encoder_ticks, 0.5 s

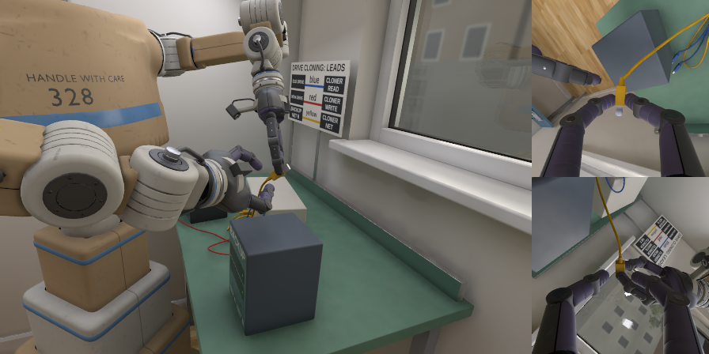R joints 76 34 -93 88 -11 28 28, 454 9 278, 5 97 -23, -62 21 75, 27, tips 0 -22 146, 0 22 146. L joints 101 22 -86 101 -72 -6 97, 463 63 281, 33 -35 -88, -22 88 -43, 7, tips 0 12 145, 0 -12 146. Torso joints 505. Base. Camera 652 -433 446, -37 87 -33, 91 41 4
2908,2435,993,3054,1924,2367,2367,27,0,-22,146,0,22,146,3196,2293,1071,3193,1231,1982,3152,7,0,12,145,0,-12,146,505,0,0,2048

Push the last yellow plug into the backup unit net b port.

2884,2425,1000,3062,1949,2336,2355,27,0,-22,146,0,22,146,3194,2296,1071,3192,1233,1982,3148,0,0,2,141,0,2,140,505,0,0,2048
